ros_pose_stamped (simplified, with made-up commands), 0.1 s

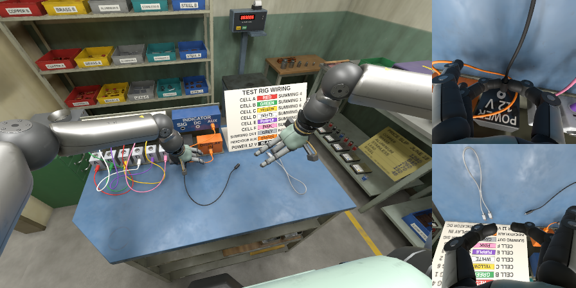R 491 -336 1037, 20 4 -98, -18 98 0, 21, tips 0 -20 129, 23 102 129, 0 18 131, -23 101 131. L 638 29 885, 32 -12 -94, -1 99 -13, 7, tips 0 15 129, 23 -77 145, 0 -10 131, -23 -77 145. Base. Camera 135 -17 1516, 68 -13 -73, -19 -98 0
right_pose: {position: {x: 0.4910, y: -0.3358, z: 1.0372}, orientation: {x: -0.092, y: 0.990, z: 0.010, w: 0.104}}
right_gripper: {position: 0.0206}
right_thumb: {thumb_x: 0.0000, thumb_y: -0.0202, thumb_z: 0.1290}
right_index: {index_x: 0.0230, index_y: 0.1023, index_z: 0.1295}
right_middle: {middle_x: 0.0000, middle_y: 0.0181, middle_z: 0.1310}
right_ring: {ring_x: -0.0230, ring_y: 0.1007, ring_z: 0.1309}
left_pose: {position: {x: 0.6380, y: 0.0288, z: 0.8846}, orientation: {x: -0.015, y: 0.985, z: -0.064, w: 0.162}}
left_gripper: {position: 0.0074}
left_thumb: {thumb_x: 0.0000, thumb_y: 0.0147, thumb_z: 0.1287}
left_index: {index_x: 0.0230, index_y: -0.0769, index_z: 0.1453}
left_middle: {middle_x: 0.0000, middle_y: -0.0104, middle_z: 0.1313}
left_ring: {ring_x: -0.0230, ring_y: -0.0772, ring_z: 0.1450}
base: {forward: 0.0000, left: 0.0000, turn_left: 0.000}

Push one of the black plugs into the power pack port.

right_pose: {position: {x: 0.4911, y: -0.3359, z: 1.0370}, orientation: {x: -0.092, y: 0.990, z: 0.010, w: 0.104}}
right_gripper: {position: 0.0207}
right_thumb: {thumb_x: 0.0000, thumb_y: -0.0207, thumb_z: 0.1296}
right_index: {index_x: 0.0230, index_y: 0.1029, index_z: 0.1293}
right_middle: {middle_x: 0.0000, middle_y: 0.0182, middle_z: 0.1310}
right_ring: {ring_x: -0.0230, ring_y: 0.1027, ring_z: 0.1290}
left_pose: {position: {x: 0.6466, y: 0.0265, z: 0.8833}, orientation: {x: -0.019, y: 0.983, z: -0.065, w: 0.172}}
left_gripper: {position: 0.0000}
left_thumb: {thumb_x: 0.0000, thumb_y: 0.0069, thumb_z: 0.1251}
left_index: {index_x: 0.0230, index_y: -0.0769, index_z: 0.1452}
left_middle: {middle_x: 0.0000, middle_y: 0.0037, middle_z: 0.1229}
left_ring: {ring_x: -0.0230, ring_y: -0.0770, ring_z: 0.1446}
